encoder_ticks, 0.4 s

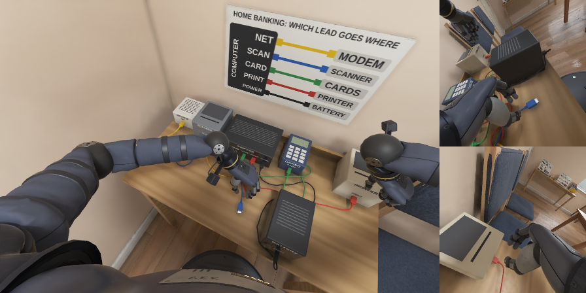R joints 79 67 -104 116 -122 104 -13, 411 -419 153, 15 -6 -99, -37 -93 0, 24, tips 15 27 124, 24 67 126, 6 66 125, -10 40 66, -21 39 60. L joints 51 26 -81 96 -99 57 147, 381 -30 64, -14 2 -99, 10 99 1, 24, tips 15 -28 124, 24 -67 125, 6 -66 126, -10 -40 66, -21 -39 59. Torso joints 744. Base. Head 9 54. Camera 122 11 685, 58 9 -81, 15 -99 0
2951,2811,859,3366,654,3233,1905,24,15,27,124,24,67,126,6,66,125,-10,40,66,-21,39,60,2628,2340,1126,3142,918,2692,3721,24,15,-28,124,24,-67,125,6,-66,126,-10,-40,66,-21,-39,59,744,0,0,2048,2146,2667

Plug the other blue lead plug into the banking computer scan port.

2952,2811,859,3366,654,3233,1906,24,15,27,124,24,67,126,6,66,125,-10,40,66,-21,39,60,2622,2344,1124,3155,894,2679,3761,24,15,-28,124,24,-67,125,6,-66,126,-10,-40,66,-21,-39,60,744,0,0,2048,2145,2667
